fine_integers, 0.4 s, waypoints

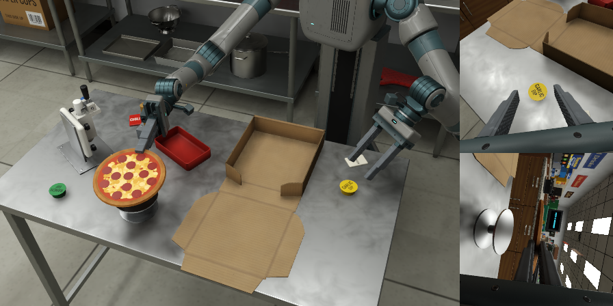R 992 -89 148, 90 43 -11, 10 5 99, 10. L 634 402 85, 57 -32 -76, -49 -87 0, 70. Base. Camera 1592 755 1030, -56 -49 -67, -62 78 -5
99231,-8879,14757,10252,16339,14553,999,63366,40209,8516,26986,-7040,10080,7016,0,0,0

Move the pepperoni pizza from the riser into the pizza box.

85992,-2721,14390,8518,17898,16020,803,63358,40200,8539,26987,-7041,10080,7016,-1,1,0
